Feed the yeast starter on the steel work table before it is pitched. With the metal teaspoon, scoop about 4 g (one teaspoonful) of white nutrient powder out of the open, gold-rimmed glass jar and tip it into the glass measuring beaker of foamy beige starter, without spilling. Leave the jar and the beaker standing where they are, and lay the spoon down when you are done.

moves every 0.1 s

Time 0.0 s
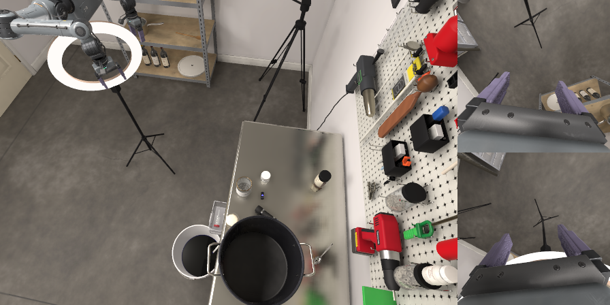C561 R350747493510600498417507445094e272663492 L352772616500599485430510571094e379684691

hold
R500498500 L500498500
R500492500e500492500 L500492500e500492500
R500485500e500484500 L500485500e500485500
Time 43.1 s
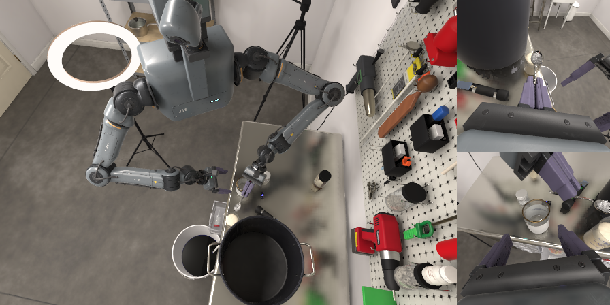C561 R497787368576564511515500401094e368737360 L516781348458563435416499554007e604702430

hold
hold
hold
L498502498
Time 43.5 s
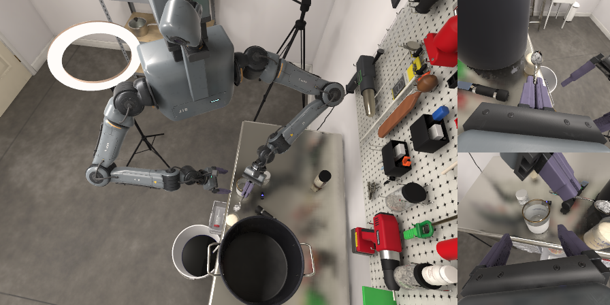C561 R497787368576564511515500401094e368737360 L516781348458563435416499554007e604702430

L495504494501500501500
L491506488502500502500
L488507484503501503500
L488507484505501505500
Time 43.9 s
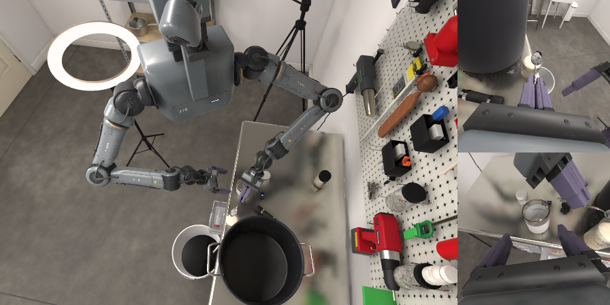C561 R497787368576564511515500401094e368737360 L512784342455564438416494555007e601705424

L490506486506500506500
L494504491508499507500
L497502496509499508500
L500501498510499509500
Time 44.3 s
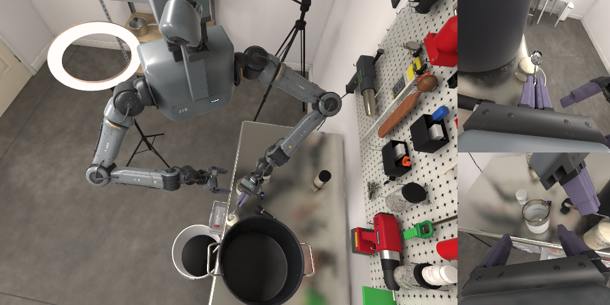C561 R497787368576564511515500401094e368737360 L509785339448565445417478552007e599705419

L500501499510499510500
L500500499510499510500
L501500500510499510500
L500499500510499510500
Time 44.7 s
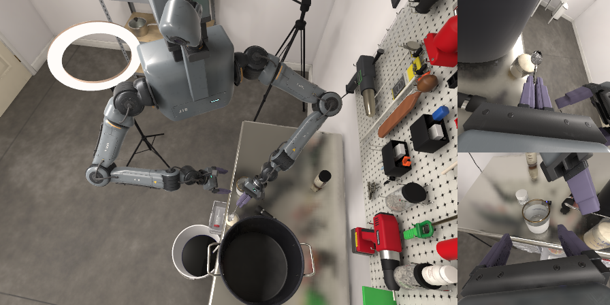C561 R497787368576564511515500401094e368737360 L509786339439564454422458545007e599704418

L500499499510499509500
L500499499509499509500
L500500500509498510500
L500501500510498510500
